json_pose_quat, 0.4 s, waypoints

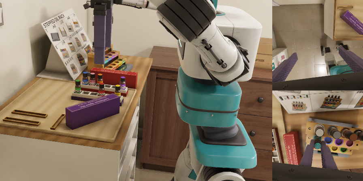R 466 -510 143, 0 0 -100, -32 -95 0, 20. L 370 239 368, 0 0 -100, 0 -100 0, 128. Base. Camera 267 1065 631, 1 -91 -41, -100 -4 6
{"right": {"position": [0.466, -0.510, 0.143], "rotation": [0.000, -0.986, 0.164, -0.002], "gripper": 0.020}, "left": {"position": [0.370, 0.239, 0.368], "rotation": [0.000, 1.000, 0.001, 0.000], "gripper": 0.128}, "base": [0.000, 0.000, 0.000]}

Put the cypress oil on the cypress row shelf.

{"right": {"position": [0.467, -0.510, 0.133], "rotation": [0.000, -0.986, 0.169, -0.002], "gripper": 0.008}}
